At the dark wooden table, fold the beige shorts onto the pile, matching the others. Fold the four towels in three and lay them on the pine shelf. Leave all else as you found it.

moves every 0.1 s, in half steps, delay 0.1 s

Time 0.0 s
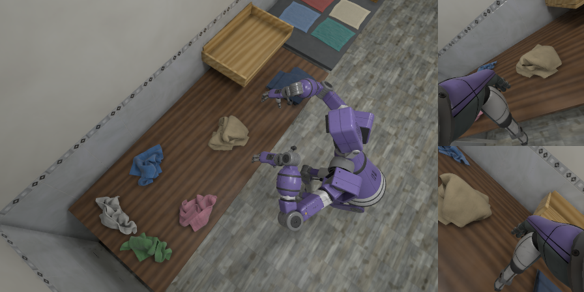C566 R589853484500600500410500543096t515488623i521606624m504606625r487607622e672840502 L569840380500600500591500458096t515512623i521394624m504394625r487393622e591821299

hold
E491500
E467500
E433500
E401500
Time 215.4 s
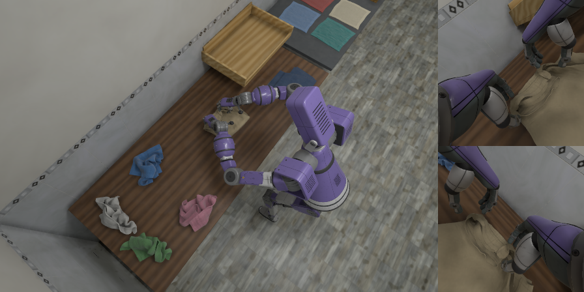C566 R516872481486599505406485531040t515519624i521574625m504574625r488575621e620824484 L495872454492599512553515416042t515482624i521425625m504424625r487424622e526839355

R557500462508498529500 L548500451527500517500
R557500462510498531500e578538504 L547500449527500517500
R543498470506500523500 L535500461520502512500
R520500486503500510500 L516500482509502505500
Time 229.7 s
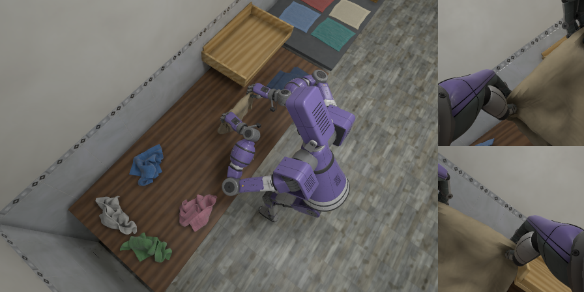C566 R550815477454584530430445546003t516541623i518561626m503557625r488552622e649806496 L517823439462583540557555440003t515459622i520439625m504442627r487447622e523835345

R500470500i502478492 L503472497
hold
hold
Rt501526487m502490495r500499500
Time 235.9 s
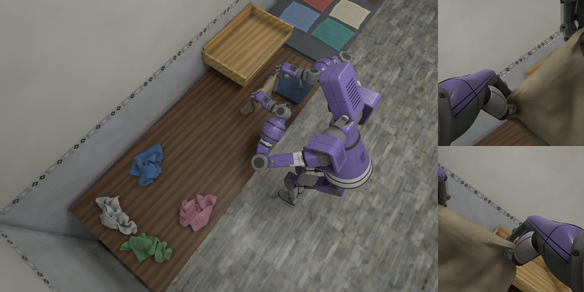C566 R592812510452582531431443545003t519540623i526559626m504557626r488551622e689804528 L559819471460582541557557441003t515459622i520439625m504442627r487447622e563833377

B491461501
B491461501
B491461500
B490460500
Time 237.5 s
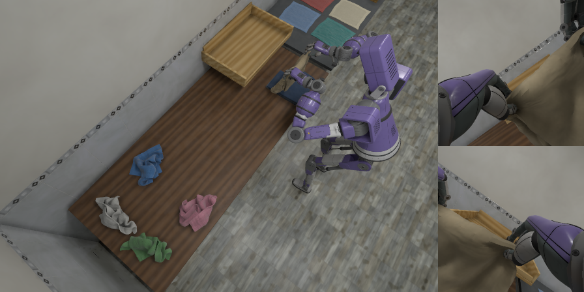C566 R645812551452582531431443544003t519540623i526559626m504557626r488551622e742804570 L612819512460582541557557441003t515459622i520439625m504442627r487447622e616833418

B494473500
B494475501
B495477501
B495479500
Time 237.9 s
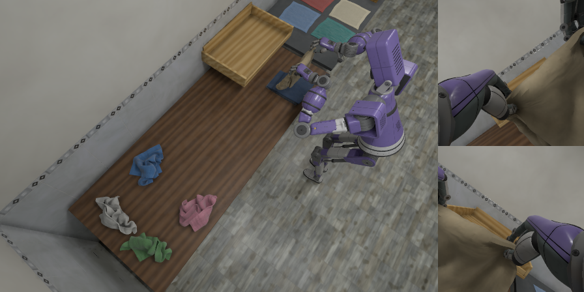C566 R655812559452582530431443544003t519540623i526559626m504557626r488551622e754804579 L622819520460582541557557441003t515459622i520439625m504442627r487447622e628833427

B496482500
B496484500
B497486500
B497488500
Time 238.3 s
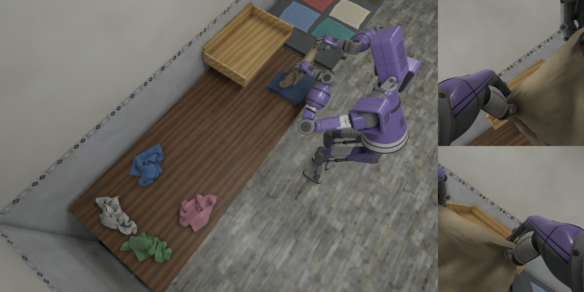C566 R660812564452582530431443544003t519540623i526559626m504557626r488551622e758804583 L627819525460582541557557441003t515459622i520439625m504442627r487447622e633833431

B498490500
B498492500
B499495500
hold
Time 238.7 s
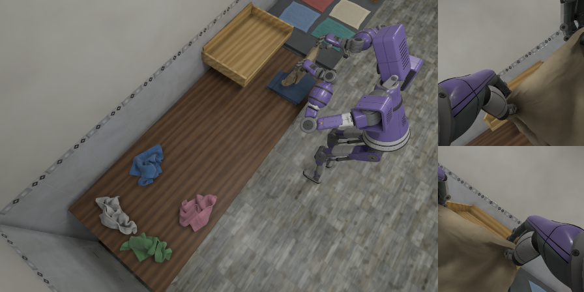C566 R664812566452582530431443544003t519540623i526559626m504557626r488551622e762804586 L631819527460582541557557441003t515459622i520439625m504442627r487447622e637833434

hold
hold
hold
hold
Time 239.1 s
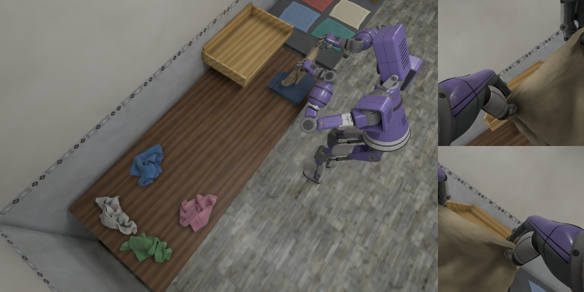C566 R663812566452582530431443544003t519540623i526559626m504557626r488551622e762804586 L631819527460582541557557441003t515459622i520439625m504442627r487447622e637833434

hold
hold
hold
hold
hold
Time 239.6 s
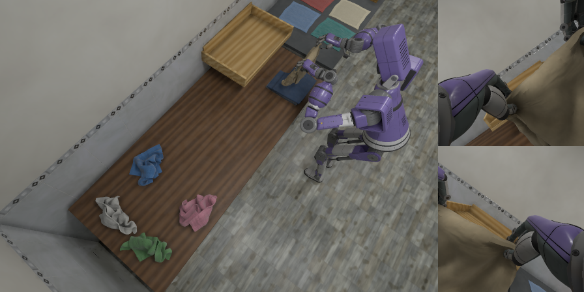C566 R663812566452582530431443544003t519540623i526559626m504557626r488551622e762804586 L631819527460582541557557441003t515459622i520439625m504442627r487447622e637833434

R476502519502500503500 L476502519502500503500
R453506537505500506500 L450504537507500505500
R443508545505500506500 L441508544507500505500
R445506543503500508500i494479491 L442506543507500505500
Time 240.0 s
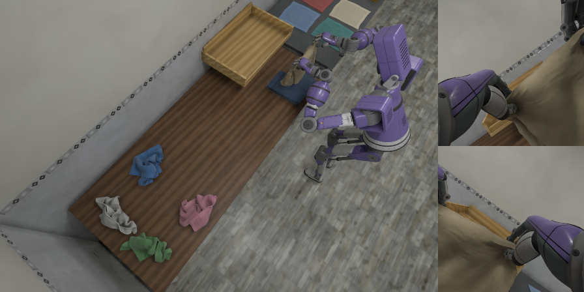C566 R655813573449580532433440543003t519540623i526559626m504557626r488551622e759807586 L622820534458580543556560443003t515459622i520439625m504442627r487447622e637834436

R447504542505500509500e476508496 L444504542507502505500
R447506542506500508500e475506497 L444504542508502507500e498496514
R445504543506500508500e472508494 L444504542508500507500e499496518
R447506542503500508500e471512492 L444506542508500507500e502498522
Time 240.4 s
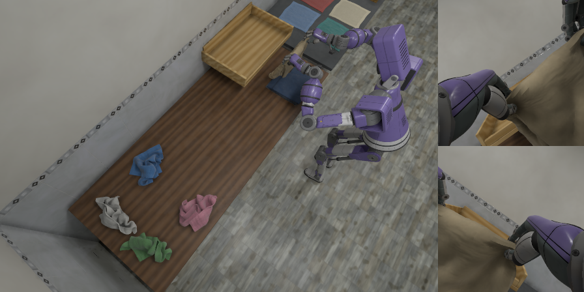C566 R644814581446576535436436541003t518541623i523560627m503557626r488551622e755808585 L611821542455576546553564445003t515459622i520439625m504442627r487447622e637834438

R456508535503500508500e474512493 L453508534505500506500
R464510528505500506500e479510493 L464512528504500505500
R469510525504500505500 L467510526505500503500
R467512526502500506500 L467512526505500503500
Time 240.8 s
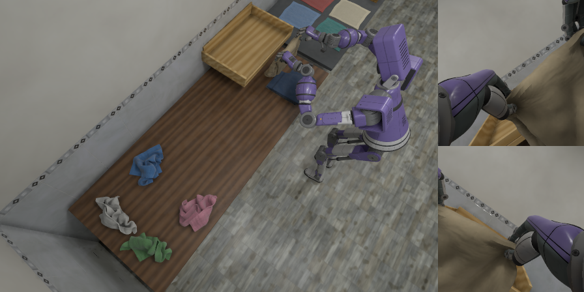C566 R634816590443573537439431539003t518541623i523560627m503557626r488551622e748811583 L600824551453573549551568448003t515458622i520439625m504442627r487447622e638834444

R467514526 L466514524504500505500
R472514522502500503500 L470514524504500505500
R491520507502500503500 L491522507
R511530491 L511530491
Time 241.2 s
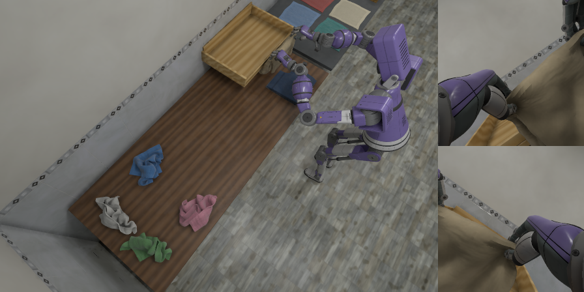C566 R628819594441571538440430539003t518541623i523560627m503557626r488551622e745813582 L594827555451571551549570449003t515458622i520439625m504442627r487447622e639834447

R522534483 L520534484
R525534483e520516502 L520534484
R528536481e522514503 L522534480
R533538474499500498500 L528534478499500498500
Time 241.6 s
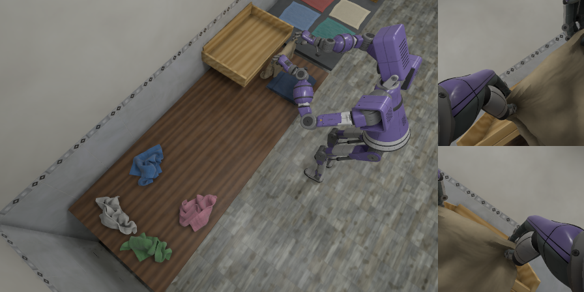C566 R632827591441571538441429538003t518541623i523560627m503557626r488551622e748817582 L598835552451571551549571449003t515458622i520439625m504442627r487447622e641840444

R536536472 L531530475
R536538472498500497500 L533532474498500497500
R535538473 L533534474e509516473
R536538472499500498500 L533534477499500498500
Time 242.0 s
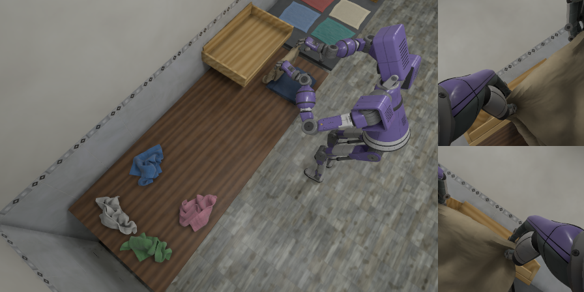C566 R640835585442572538440431539003t518541623i523560627m503557626r488551622e754822582 L605842546452572550550569448003t515458622i520439625m504442627r487447622e644845438

R536540472498500497500 L531534475499500498500
R536538472e524510499 L531532475498500497500
R535536473499500498500 L531532475
R535538473499500496500 L531534475498500497500
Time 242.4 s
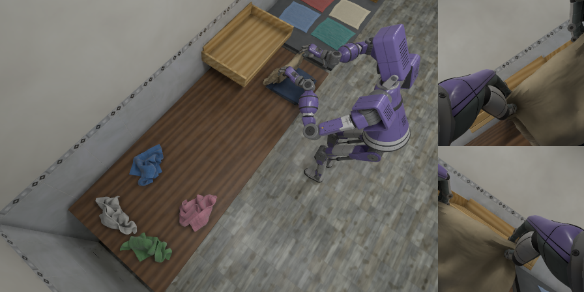C566 R649845577443573537439432540003t518541623i523560627m503557626r488551622e761826581 L613850540453574549551568447003t515458622i520439625m504442627r487447622e648850430

R535540473497500492500 L530536476495500497500
R535544473494500492500 L530538476493500495500
R536544474494500492500 L533538477491500492500
R533544474495500491500 L533538477491500492500e510504480
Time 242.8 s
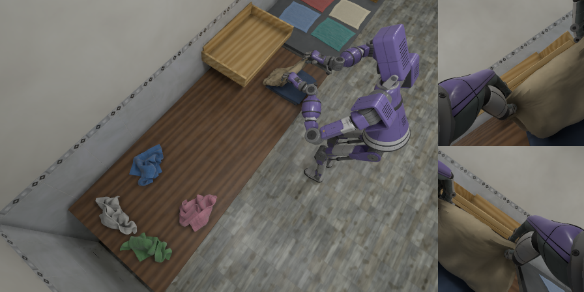C566 R656853572446577534435436542003t518541623i523560627m503557626r488551622e765829581 L619858535456577546554564445003t515458622i520439625m504442627r487447622e650853426

R533544474494500489500 L531540475492500493500e510504480
R535544473494500489500 L531540475493500491500
R535544473493500491500 L531538475493500491500
R535544473493500491500e515506496 L531538475491500492500
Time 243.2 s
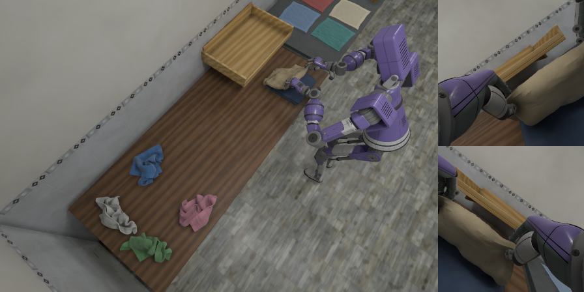C566 R665864565453583530431444545003t518541623i523560627m503557625r488551622e770832579 L627867529461583541558556440003t515459622i520439625m504442627r487447622e654855420

R533544474494500489500 L530540476491500492500t503475488
R533542477495500491500 L530536479492500493500
R528536478494500489500 L526530482491500492500
R522528483493500491500 L520522484491500492500
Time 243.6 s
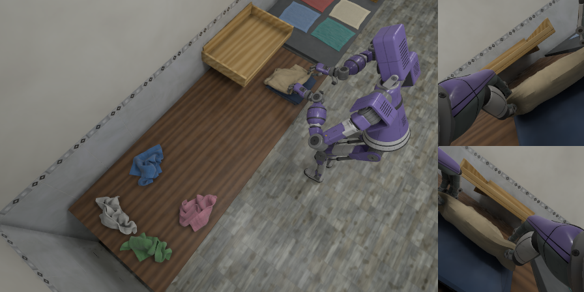C566 R671873560458587527427450547003t518540623i523560627m503556625r488551622e772834578 L633875525466587536560550437003t515459623i520439625m504442627r487447622e656856417

R519528485493500491500 L519520485491500492500
R520526487494500489500 L517520486491500492500
R519524485493500488500 L519522485490500490500
R517524486494500489500 L517520486493500491500
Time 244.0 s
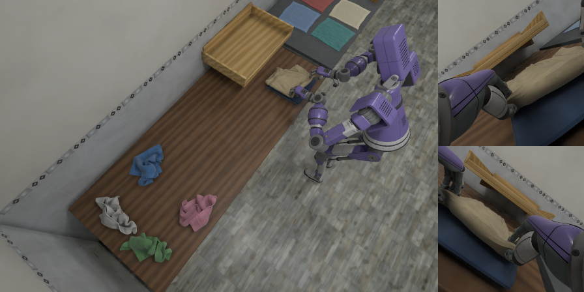C566 R676879557466591522423460550003t518540623i523560627m503556625r488551622e774835577 L638880521472592529563540434003t516459623i520439625m504442627r487447622e657856416

R511516491495498494500 L511512491495498494500i500515494
hold
R502500499500500500500
hold
